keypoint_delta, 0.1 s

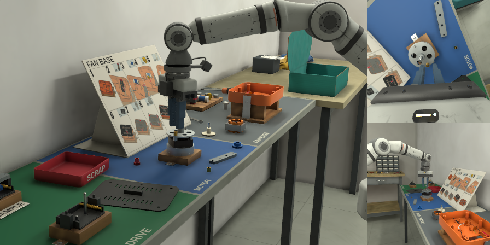R -9 389 1430, 0 100 0, 59 -1 -81, 20. Camera 498, 1 26 97, 100 -2 0

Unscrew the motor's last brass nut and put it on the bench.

R499514500499500503497501502
